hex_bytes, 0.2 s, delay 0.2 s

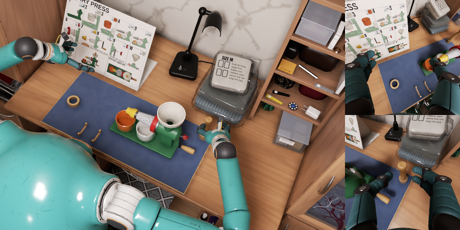R 254 1269 772, -5 61 79, 100 0 6, 42, tips 0 -30 146, 12 29 146, -12 29 147. L -243 1154 973, 62 66 43, 60 -4 -80, 118, tips 0 68 145, 12 -67 147, -12 -67 147. Base. Camera 1442, 7 84 54, 100 -8 0

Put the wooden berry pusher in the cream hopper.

800800800800800800AB68008008008008008008008008007C67487B88638357E30F4800800800800800800800800800800800800
